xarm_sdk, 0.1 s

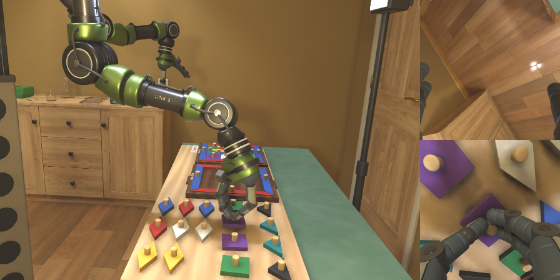R 254 -555 47, -2 10 -99, -17 98 10, 2, tips 0 -10 145, 12 5 145, -12 13 147. L 727 220 256, 48 0 -88, -88 0 -48, 126, tips 0 75 145, 12 -74 147, -12 -74 147. Base. Camera -350 -1049 427, 70 67 -25, 70 -71 4
right.set_servo_cartesian([253.5, -555.5, 46.9, 174.1, 0.0, -169.9])
right.set_gripper_position(15)
right.move_thumb(0.0, -10.5, 145.3)
right.move_index(11.5, 5.1, 144.8)
right.move_middle(-11.5, 12.6, 147.2)
left.set_servo_cartesian([727.2, 220.2, 255.6, -151.5, 0.0, -90.0])
left.set_gripper_position(850)
left.move_thumb(0.0, 75.2, 145.4)
left.move_index(11.5, -74.1, 146.5)
left.move_middle(-11.5, -74.1, 146.5)
base.move(0.0, 0.0, 0.0)

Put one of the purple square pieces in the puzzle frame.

right.set_servo_cartesian([254.3, -554.4, 67.9, 174.1, 0.0, -169.9])
right.set_gripper_position(0)
right.move_thumb(0.0, -6.0, 143.5)
right.move_index(11.5, 5.3, 144.7)
right.move_middle(-11.5, 7.1, 145.2)
left.set_servo_cartesian([727.2, 220.2, 255.6, -151.4, 0.0, -90.0])
base.move(-0.1, 0.0, 0.0)
